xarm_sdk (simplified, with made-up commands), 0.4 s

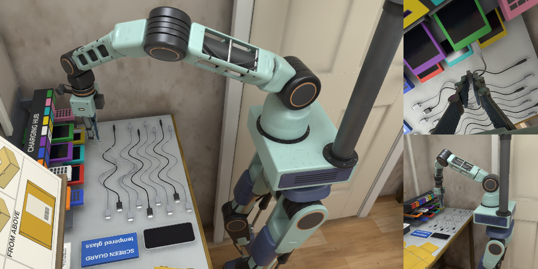R 579 -182 103, 0 0 -100, -21 -98 0, 11. Base. Camera 416 746 929, -15 -73 -67, -98 17 3
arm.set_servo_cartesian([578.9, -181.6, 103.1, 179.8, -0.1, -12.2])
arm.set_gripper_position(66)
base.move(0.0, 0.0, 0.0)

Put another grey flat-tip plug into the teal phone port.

arm.set_servo_cartesian([592.6, -178.2, 55.7, 180.0, -0.2, 2.1])
arm.set_gripper_position(0)
base.move(0.1, 0.0, 0.0)
